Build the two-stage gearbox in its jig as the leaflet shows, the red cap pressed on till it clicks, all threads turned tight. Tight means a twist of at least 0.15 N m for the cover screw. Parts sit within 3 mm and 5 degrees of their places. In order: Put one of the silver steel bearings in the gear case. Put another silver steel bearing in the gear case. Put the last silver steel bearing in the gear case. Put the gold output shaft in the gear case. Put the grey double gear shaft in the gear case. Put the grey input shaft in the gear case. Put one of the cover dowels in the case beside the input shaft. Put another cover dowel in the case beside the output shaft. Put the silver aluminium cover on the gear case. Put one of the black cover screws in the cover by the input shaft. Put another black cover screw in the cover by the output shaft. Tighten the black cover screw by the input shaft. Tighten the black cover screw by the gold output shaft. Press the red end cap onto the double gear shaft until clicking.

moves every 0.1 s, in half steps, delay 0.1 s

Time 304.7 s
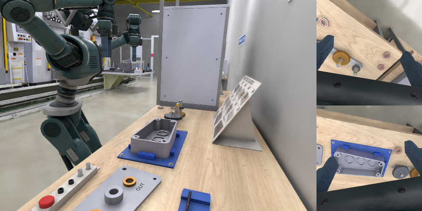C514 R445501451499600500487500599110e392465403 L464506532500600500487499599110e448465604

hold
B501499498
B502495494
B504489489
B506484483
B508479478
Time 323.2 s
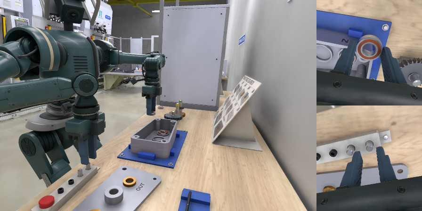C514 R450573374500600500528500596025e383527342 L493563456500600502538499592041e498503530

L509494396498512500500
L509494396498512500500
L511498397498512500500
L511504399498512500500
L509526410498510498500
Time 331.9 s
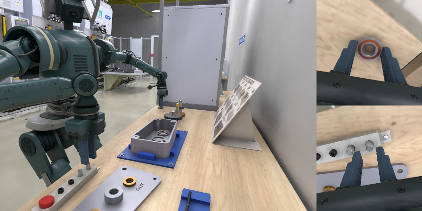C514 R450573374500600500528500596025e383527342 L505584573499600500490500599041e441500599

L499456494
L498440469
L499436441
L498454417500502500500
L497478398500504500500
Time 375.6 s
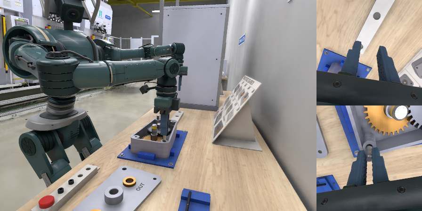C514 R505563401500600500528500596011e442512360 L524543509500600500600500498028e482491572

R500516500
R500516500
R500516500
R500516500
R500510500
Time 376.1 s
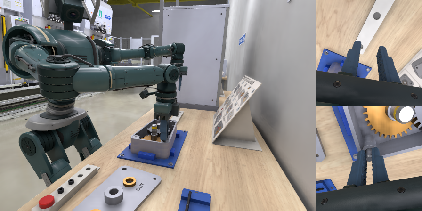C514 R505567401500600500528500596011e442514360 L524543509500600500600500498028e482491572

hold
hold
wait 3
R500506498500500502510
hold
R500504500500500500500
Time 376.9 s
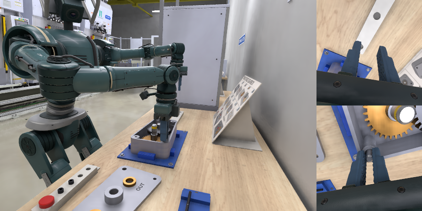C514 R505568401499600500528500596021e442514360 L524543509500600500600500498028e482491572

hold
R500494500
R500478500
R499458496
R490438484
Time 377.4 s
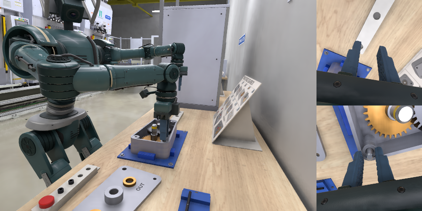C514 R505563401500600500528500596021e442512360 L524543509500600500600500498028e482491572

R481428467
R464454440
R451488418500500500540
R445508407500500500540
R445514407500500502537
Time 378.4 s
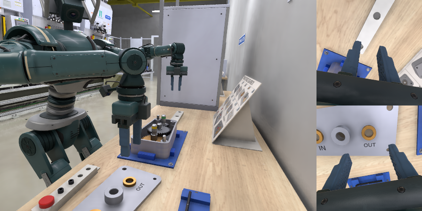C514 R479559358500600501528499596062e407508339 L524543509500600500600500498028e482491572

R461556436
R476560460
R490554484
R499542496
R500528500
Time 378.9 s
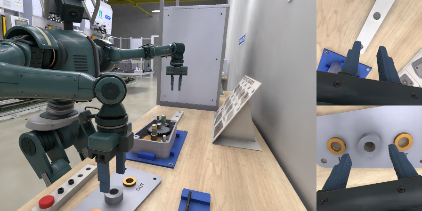C514 R473573349499600501528499596062e400511338 L524543509500600500600500498028e482491572

R500514500
hold
hold
hold
R500516502e504498501
R500532502
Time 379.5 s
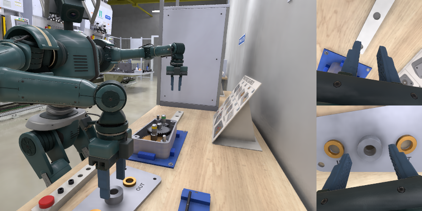C514 R473576349500600500528500596062e400511338 L524543509500600500600500498028e482491572

R502534500
R500528500
R500516502
hold
hold
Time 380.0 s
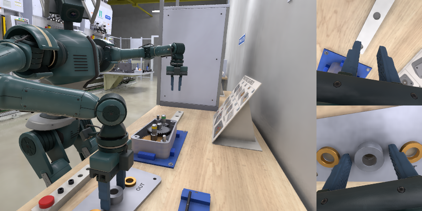C514 R474583349500600501528500596062e401513339 L524543509500600500600500498028e482491572

R500498500500500500460
R500498498500500500460
R500500498500500500460
R500500500500500500460
R500500502500500500490
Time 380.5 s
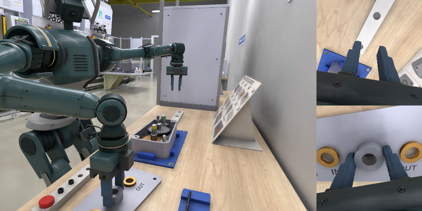C514 R474582349500600501528500596044e401512339 L524543509500600500600500498028e482491572

R500500502500500500490
R500500502500500500490
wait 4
R500480502
R501456504
R508424515
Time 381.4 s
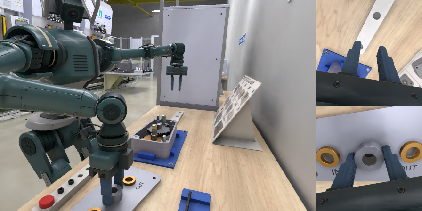C514 R473579349499600500528500596044e401511339 L524543509500600501600500498028e482491572

R510406528500502498500
R515416539500508498500
R514442541500516500500
R511466532502524500500
R507480519502532498500
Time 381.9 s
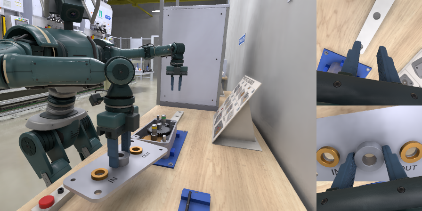C514 R477561358499600501542500591044e404508339 L524543509500600501600500498028e482491572

R506486515500536498500
R506486517500536500500
R507484521500536500500
R509484524500536498500
R508484527500534498500
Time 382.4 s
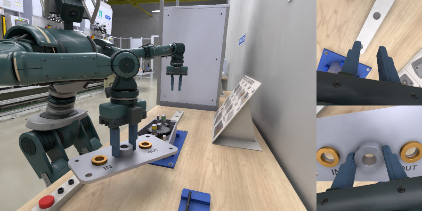C514 R478559363500600500569500572044e407508339 L524543509500600501600500498028e482491572

R510486530502534498500e519496505
R511486534502536498500e521492505
R511484538500536500500
R511484538500534500500
R513486538500534498500
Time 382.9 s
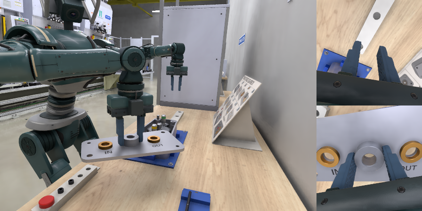C514 R481556372500600500590500544044e413508341 L524543509500600501600500498028e482491572

R513484536500536498500
R513484536500536498500
R511484536500536498500
R511484536500536500500
R513484538502536500500
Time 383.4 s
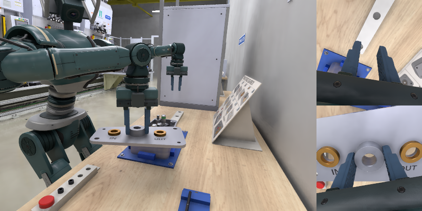C514 R484553382500600500599500510044e421508344 L524543509500600501600500498028e482491572

R513484538502536498500
R511484536500536498500
R511484536500536500500
R511484536500536500500
R513486536500536498500
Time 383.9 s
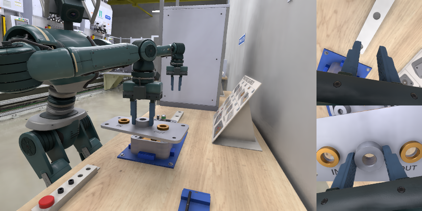C514 R488550392500600500597500474044e428508348 L524543509500600501600500498028e482491572

R513486536500534498500
R511484536500534500500
R511484536500536500500
R511484538500536500500
R511484538500536500500
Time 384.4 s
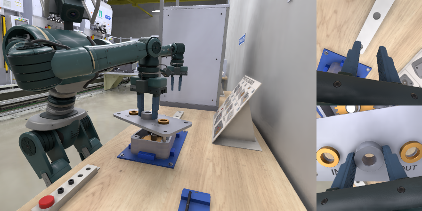C514 R491547402500600500582500442044e436507353 L524543509500600501600500498028e482491572

R511484538500536500500
R513484536498536498500e525484520
R513484536498534498500e525466520
R511484536500534500500e525472522
R511484536500536500500e525488524
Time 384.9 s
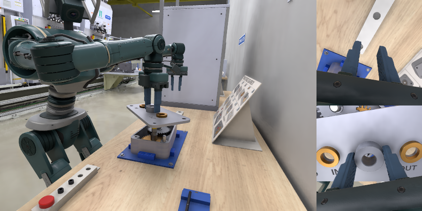C514 R494544413500600500557500418044e443503359 L524543509500600501600500498028e482491572

R509486536500536500500e523494524
R511486536500536500500e524490526
R511484536500536500500e524490528
R509486534500536500500e519494523
R508488527500536498500e515490518
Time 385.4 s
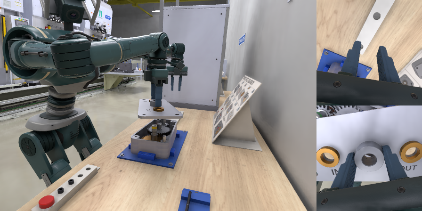C514 R497541422500600500524500403044e450501367 L524543509500600500600500498028e482491572

R505494519500536500500
R506494515500536500500
R506496517500534500500
R508510529500524500500
R510522540500514500500
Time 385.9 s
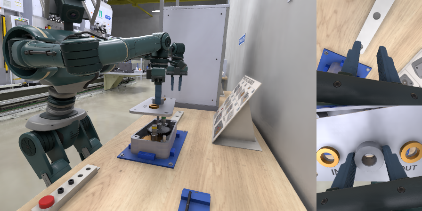C514 R499542428500600500492500400044e453501371 L524543509500600501600500498028e482491572

R508516529498506500500
R502502510498502500500
hold
hold
R500496500500500500500
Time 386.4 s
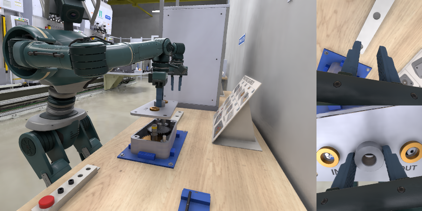C514 R500545432500600500489500401044e455502374 L524543509500600500600500498028e482491572

hold
R500508502
R499528504
R501538506
R499530504
R500516500
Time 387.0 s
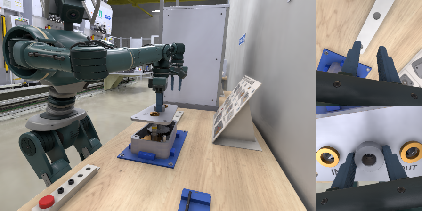C514 R501552433500600500488500401044e455506374 L524543509500600500600500498028e482491572

hold
hold
hold
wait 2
R498494502
hold
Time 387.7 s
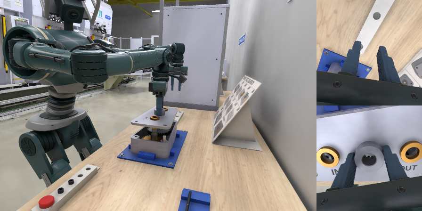C514 R501554433500600500488500401044e455506374 L524543509500600500600500498028e482491572

hold
hold
R500504498
R500512498500502500500
R500518498
R500518498
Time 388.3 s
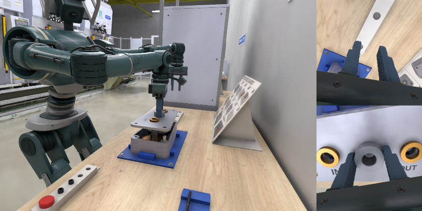C514 R501557433500600500488500401044e454508374 L524543509500600500600500498028e482491572

R498520500
R498520500
R500520500
R500520500
R498520500
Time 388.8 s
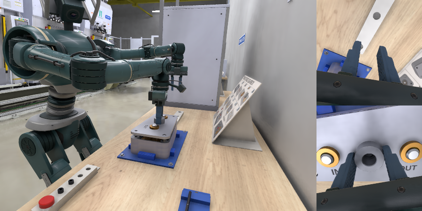C514 R501564433500600500488500401044e454511374 L524543509500600500600500498028e482491572

R498518500
R500508500
hold
hold
hold
R498508500500500500510
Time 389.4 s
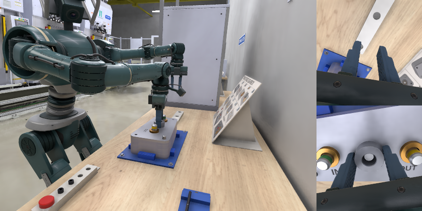C514 R501566433500600500488500401044e454513374 L524543509500600500600500498028e482491572

R498508500500500500509
hold
hold
R500498500
R500482500
R500458498
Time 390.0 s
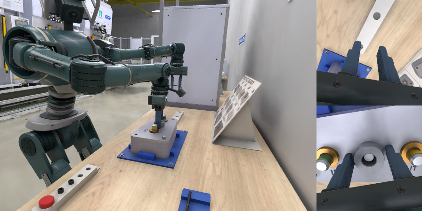C514 R500566433499600500488500401053e454512374 L524543509500600500600500498028e482491572

R492434489
R481424477500498500500
R476446468500488500500
R471474461500476500470
R463496448500468500500
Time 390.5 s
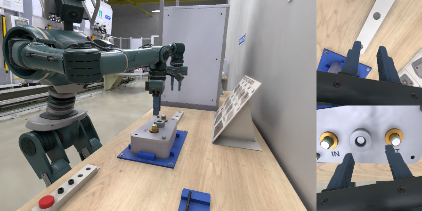C514 R496551427500600500494500400053e450505367 L524543509500600500600500498028e482491572

R455504437500464500500
R448510430500464500500
R444510427500464500500
R444510425500464502500
R444510427498464502500
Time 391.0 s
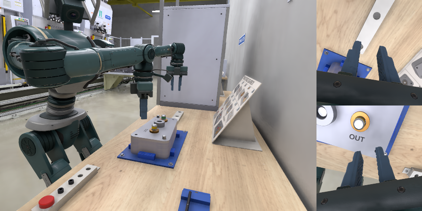C514 R483552409501600501528500404023e432507350 L524543509500600500600500498028e482491572

R444512425498462500500
R444512425500464500500
R444510425500464502500
R442510425500464502500
R444510425500464502500
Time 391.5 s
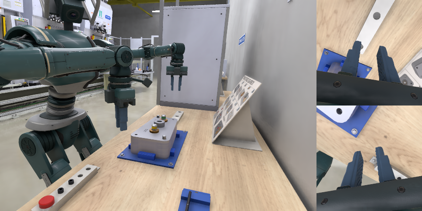C514 R465556386500600501562501422023e406506339 L524543509500600500600500498028e482491572

R444512425500462502500
R444512425498462500500
R446510427498464500500
R454510441500464502500
R463514452500464502500
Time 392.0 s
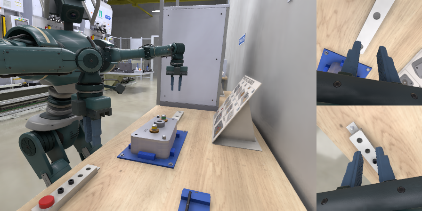C514 R452559368500600501584500445023e382503337 L523543509500600500600500498028e482491572

R466532457500474502500
R470550459500486500500
R480556471
R490552486
R496540497
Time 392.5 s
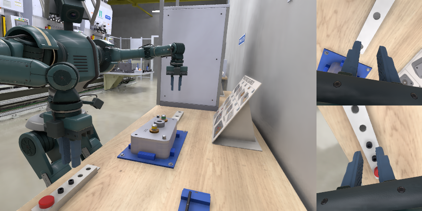C514 R444570358500600501592501460023e373502338 L523543509500600500600500498028e482491572

R500528500
R500514500
hold
hold
hold
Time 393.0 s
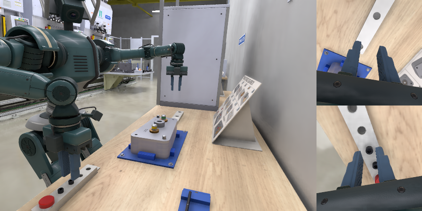C514 R444575358500600501591501460023e374503338 L524543509500600500600500498028e482491572

R500508500
R500516500
R500520500
R500520498
R500512500
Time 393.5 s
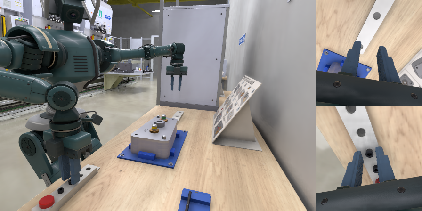C514 R444579358500600501591501459023e375503338 L524543509500600500600500498028e482491572

hold
hold
R500500500500500500478
hold
hold
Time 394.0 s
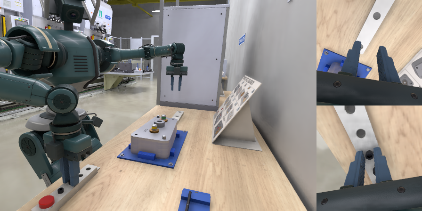C514 R444579358500600501591501459013e375504338 L524543509500600500600500498028e482491572

hold
R500496500
R502480500
R502462500
R505442507
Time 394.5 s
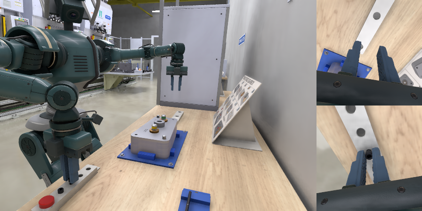C514 R444574358500600501591501460012e374503338 L524543509500600500600500498028e482491572

R512430516
R522438530500492500500
R530456541500482500500e544500492
R539472552500472502500e564504493
R546482559500466500500e572506494
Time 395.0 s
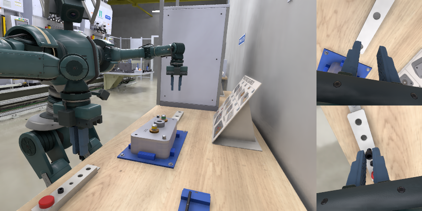C514 R451561367500600500596501472012e383502337 L524543509500600500600500498028e482491572

R552486570500464500500e589514501
R559484578500464500500e600514507
R561484582502462500500
R561484582502462500500
R561486582500464498500
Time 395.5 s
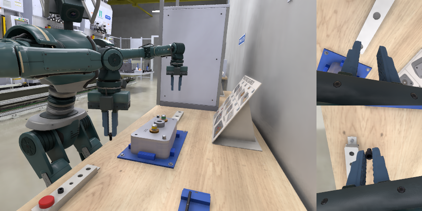C514 R467556388499600501600501507012e410506340 L524543509500600501600500498028e482491572

R561484582500464498500
R561484582500462500500
R561484582500462500500
R561486582500464498500
R559484580500464498500
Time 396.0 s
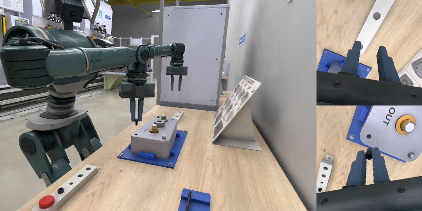C514 R485552413499600500589501545012e436506354 L524543509500600501600500498028e482491572

R559484580500462500500
R561484582502462500500
R561484582502462498500
R559486580500464498500
R559486580500464498500
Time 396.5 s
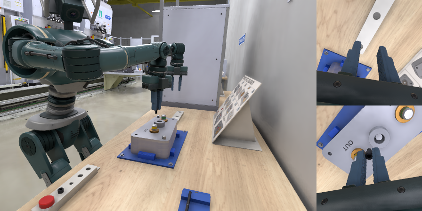C514 R502547435499600500567501574012e455503375 L524543509500600501600500498028e482491572

R559484578500462498500
R551488568500462498500
R542496557500464498500
R537514548500474498500
R534532543500484498500
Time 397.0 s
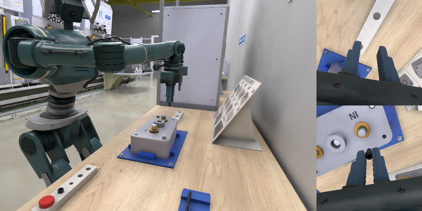C514 R514548452499600500542501591012e464500396 L524543509500600501600500498028e482491572

R524546532
R512550516500498500500
R504542503
R500530500
R500516500
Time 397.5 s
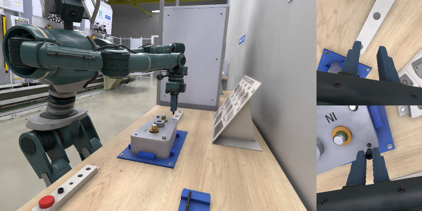C514 R517558455499600500540501592012e465505402 L524543509500600500600500498028e482491572

R500504500
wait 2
R500506498
R502512498
R502514498
R500514500
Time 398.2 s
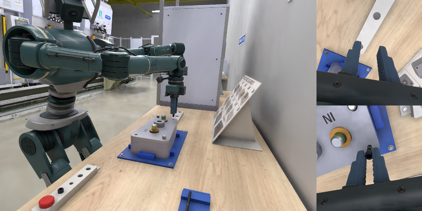C514 R517560455499600500540501592012e465507402 L524543509500600500600500498028e482491572

R500516500
R500516500
R500514500
R500514500
R500510500
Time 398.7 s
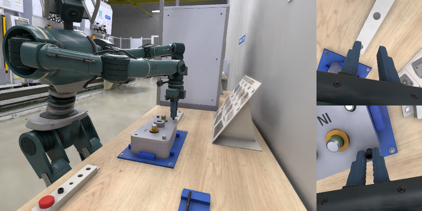C514 R517564455499600500540500592012e465509402 L524543509500600500600500498028e482491572

hold
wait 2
R500504500500500500510
R500504500500500500509
hold
hold
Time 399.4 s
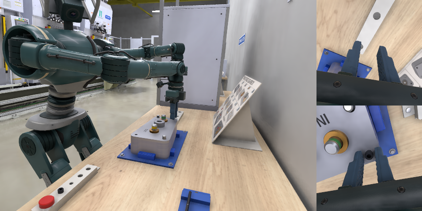C514 R517565455500600500540500592021e465509402 L524543509500600500600500498028e482491572

R500488498 L499500490500502500494
R500470498 L498500473500504500500
R492450489 L493502450500506500500
R480434473 L490504428500510500500
R467442451500506500500 L489506413500512500500
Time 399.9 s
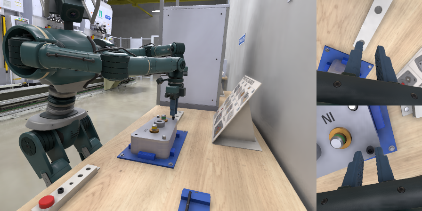C514 R516557453500600500540500592021e464504398 L523543501500600500600500494022e486490565

R455472435500516500500 L490506405500514500500
R446494425502522500500 L490506402500514500500e533492424
R442506417502522502500 L488504401498514502500e530494420
R440510414500520502500 L486506403498514502500e524494421
R438510414500518502500 L486510405500516500500e521500416
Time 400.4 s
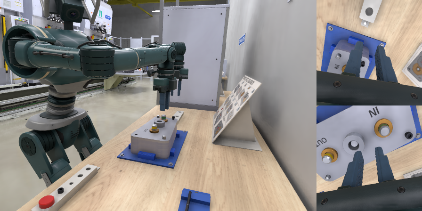C514 R502552434500600500554500584021e454504373 L520545475499600500598501481022e495489543

R438508412500518502500 L491524414500516498500
R438510412500520500500 L492546430500510500500
R438510414500520500500 L495556455
R438508414500518502500 L499550480
R438508412500518502500 L499540494
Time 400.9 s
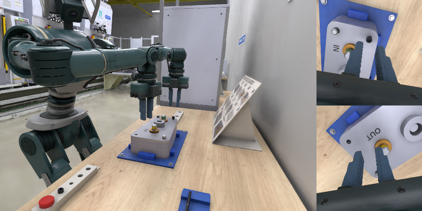C514 R485554410501600501568499573021e433506351 L518555456499600501596501472022e498494528

R438510414500518502500 L500530498
R438510414500520502500 L500520500
R438508412500520502500
R438508412500518502500
R438508414498518502500
